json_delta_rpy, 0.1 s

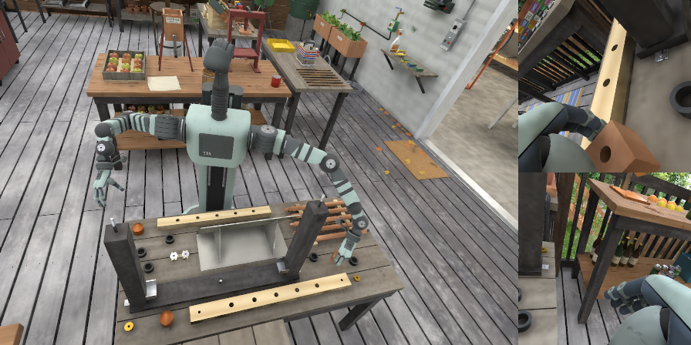R 298 -398 867, 21 45 -87, 91 -42 0, 81, tips 13 -10 103, 18 89 104, 3 90 105, -11 90 102. L 411 603 713, -1 0 -100, -88 47 1, 42, tips 12 -10 104, 20 -64 105, 6 -65 105, -8 -35 48. Base. Camera 1070 69 1814, -73 11 -68, 1 99 15

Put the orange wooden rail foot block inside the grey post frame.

{"left": {"position": {"x": 9.6, "y": -6.7, "z": 21.2}, "rotation": {"roll": -0.9, "pitch": 0.2, "yaw": -0.9}, "grip": 0.32, "thumb": {"thumb_x": 1.0, "thumb_y": -10.5, "thumb_z": -4.6}, "index": {"index_x": -0.5, "index_y": 5.5, "index_z": -1.6}, "middle": {"middle_x": -0.4, "middle_y": 5.1, "middle_z": -2.0}}}
